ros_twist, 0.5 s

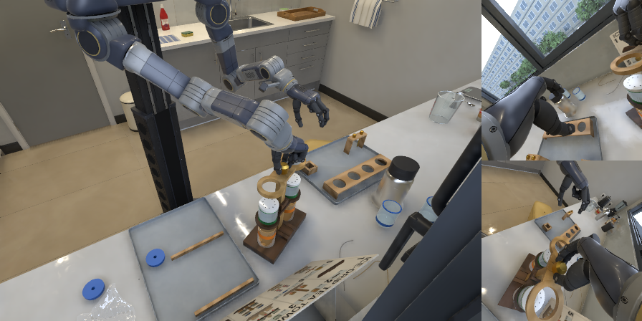R 591 -45 306, 0 0 -100, 0 100 0, 22, tips 14 27 124, 24 64 125, 6 65 125, -9 40 62, -21 40 56. L 542 200 311, 42 -1 -91, -91 2 -42, 72, tips 15 -3 125, 24 -90 125, 6 -90 125, -10 -40 66, -22 -39 59. Base. Camera 872 -546 800, -51 58 -64, 76 65 -1

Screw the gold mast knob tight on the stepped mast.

right_twist: {linear: {x: 0.000, y: 0.000, z: 0.000}, angular: {x: 0.00, y: 0.00, z: -2.11}}
right_gripper: {position: 0.007}
right_thumb: {thumb_x: 0.000, thumb_y: 0.000, thumb_z: 0.000}
right_index: {index_x: 0.000, index_y: 0.000, index_z: 0.000}
right_middle: {middle_x: 0.000, middle_y: 0.000, middle_z: 0.000}
right_ring: {ring_x: -0.002, ring_y: 0.002, ring_z: -0.008}
right_little: {little_x: -0.001, little_y: 0.000, little_z: -0.004}
left_twist: {linear: {x: -0.001, y: 0.000, z: 0.000}, angular: {x: 0.00, y: 0.00, z: 0.00}}
left_gripper: {position: 0.073}
left_thumb: {thumb_x: 0.000, thumb_y: 0.000, thumb_z: 0.000}
left_index: {index_x: 0.000, index_y: 0.000, index_z: 0.000}
left_middle: {middle_x: 0.000, middle_y: 0.000, middle_z: 0.000}
left_ring: {ring_x: 0.000, ring_y: 0.000, ring_z: 0.000}
left_little: {little_x: 0.000, little_y: 0.000, little_z: 0.000}
cmd_vel: {linear: {x: 0.000, y: 0.000}, angular: {z: 0.000}}
